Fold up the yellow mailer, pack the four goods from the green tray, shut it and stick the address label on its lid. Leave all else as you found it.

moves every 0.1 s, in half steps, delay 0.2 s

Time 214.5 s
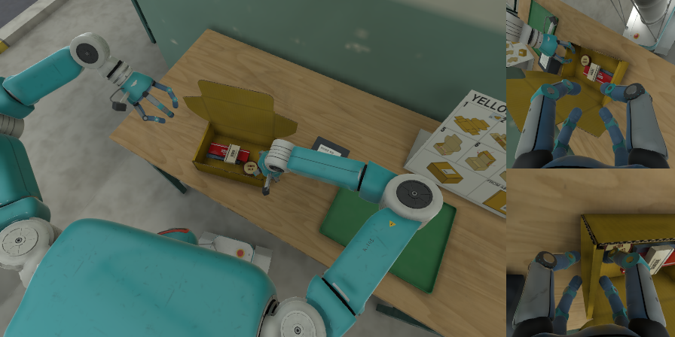C568 R504694328485596525451471582040t500473623i526500623m500526623r474500623e571622279 L433641348559576473438521424040t500526623i526500623m500473623r474500623e341614323

L496466501476472487500
L498472502476472489500
R500498498 L502478509477474494500e489494492
L509482516476476498500e502490500
L518488524473476501500e513494508
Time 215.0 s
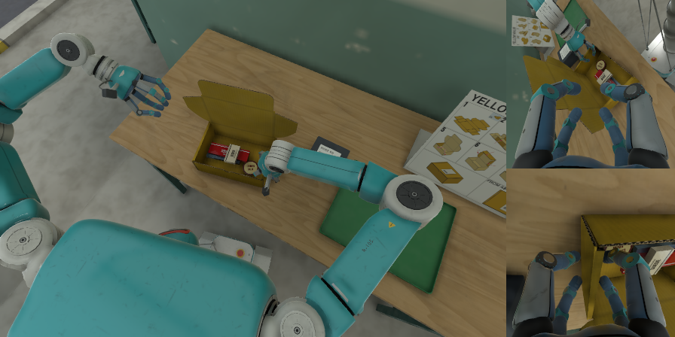C568 R504694328485596525451471582040t500473623i526500623m500526623r474500623e571622279 L432634349574563475462508408040t500526623i526500623m500473623r474500623e336615320

L521492528473476505500e525494517
L523492531472476507500
L523492531473474505500
L523494531473474505500
L523494531472476507500
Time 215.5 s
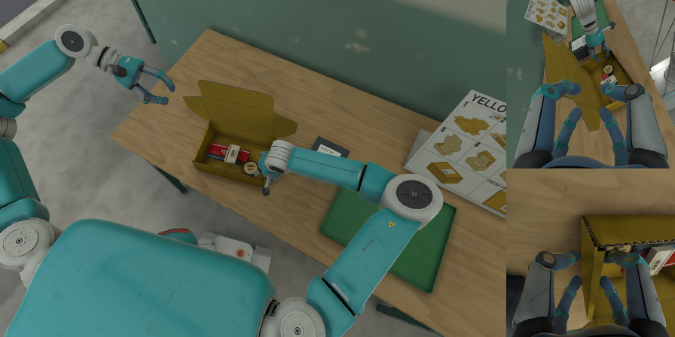C568 R504694328485596525451471582040t500473623i526500623m500526623r474500623e571622279 L437631356577559477485483403040t500526623i526500623m500473623r474500623e340613322

L525492531472476507500
L523492529475478505500
L514494515485486503500
L504496503
hold
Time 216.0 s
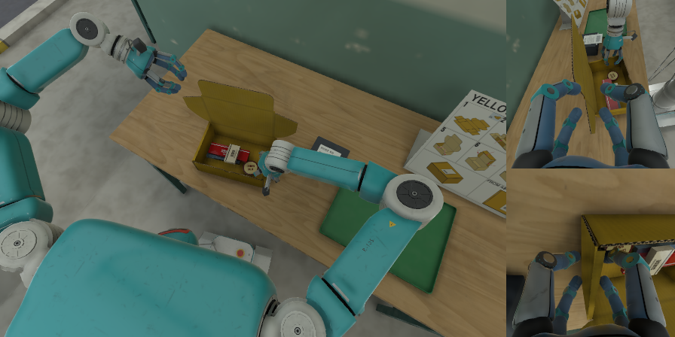C568 R504694328485596525451471582040t500473623i526500623m500526623r474500623e571621279 L443630365579558480508458410040t500526623i526500623m500473623r474500623e349612327

hold
L506498509491492502500
L517498519481486505500
L532506514483488505500
L540518505489492502500
